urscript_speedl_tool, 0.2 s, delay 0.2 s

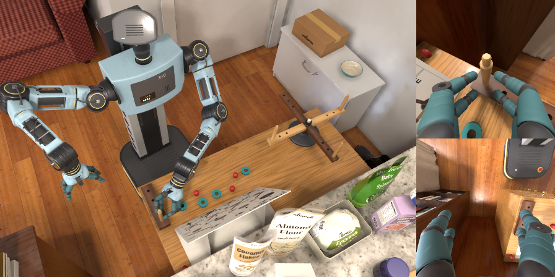R -443 1157 532, 0 100 0, 83 0 56, 112, tips 19 -66 131, 19 66 131, -19 66 131, -19 -66 131. L -158 1327 492, -40 71 -58, -82 0 57, 26, tips 19 21 131, 19 -21 131, -19 -21 131, -19 21 131. Base. Camera 2087, 2 84 54, 100 -2 0

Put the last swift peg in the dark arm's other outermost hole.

speedl(in_tool([0.000, 0.000, 0.000, 0.00, 0.00, 0.00]), a=5) # right
rq_move(0) # right
set_thumb([0.000, 0.000, 0.000]) # right
set_index([0.000, 0.000, 0.000]) # right
set_middle([0.000, 0.000, 0.000]) # right
set_ring([0.000, 0.000, 0.000]) # right
speedl(in_tool([0.000, 0.000, 0.000, 0.00, 0.00, 0.00]), a=5) # left
rq_move(220) # left
set_thumb([0.000, -0.005, 0.000]) # left
set_index([0.000, 0.000, 0.000]) # left
set_middle([0.000, 0.000, 0.000]) # left
set_ring([0.000, 0.000, 0.000]) # left
set_base([0.000, 0.000, 0.00])
